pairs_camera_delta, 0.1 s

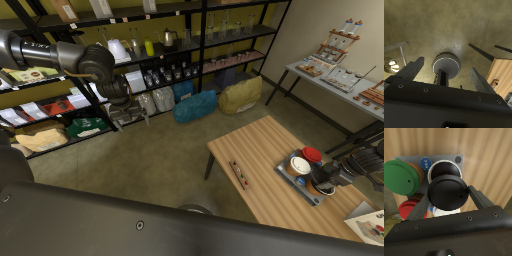R 618 234 599, 0 61 80, -70 57 -43, 94. L -265 -13 595, 0 60 80, 95 -24 18, 110. Base. Camera 776, 0 -61 -80

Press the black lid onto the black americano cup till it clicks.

R: position x=+20 y=+15 z=-9 rotation rx=+0.1 ry=+3.1 rz=+4.1 grip=-13 | L: position x=+0 y=+0 z=+0 | base forward=+0 left=+0 turn_left=+0.0
